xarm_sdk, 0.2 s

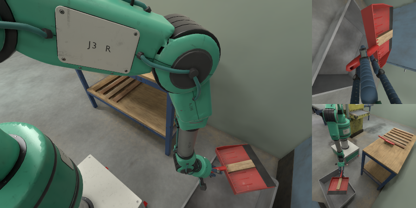R 603 -507 429, 49 -51 -71, 78 -11 62, 32. Camera 178 -434 1274, 56 43 -71, 59 -81 -3
arm.set_servo_cartesian([603.4, -506.7, 428.7, 139.0, 19.8, 65.4])
arm.set_gripper_position(215)

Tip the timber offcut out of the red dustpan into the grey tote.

arm.set_servo_cartesian([595.7, -515.4, 406.5, 138.4, 20.2, 64.1])
arm.set_gripper_position(0)
